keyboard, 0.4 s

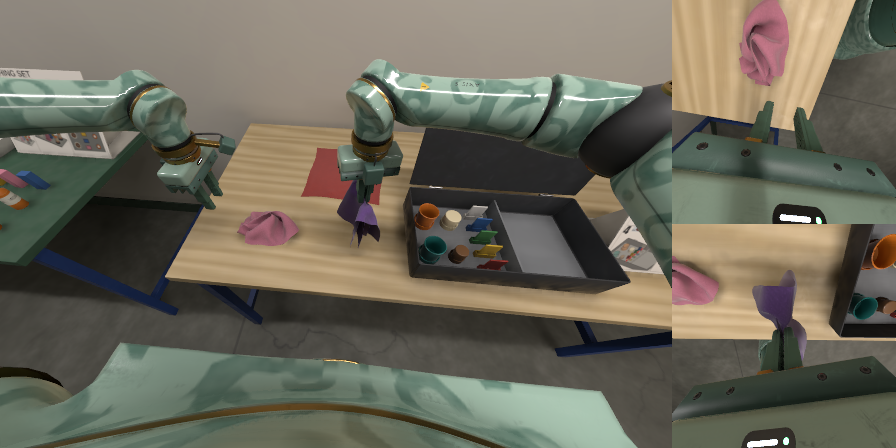R 61 371 335, 0 100 0, 99 0 15, 4. L -282 386 342, 0 100 0, -11 0 -99, 30. Base. Head 5 55. Camera 606, 0 82 57, 100 0 0

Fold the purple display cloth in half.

R> d3 r1 q1 x4
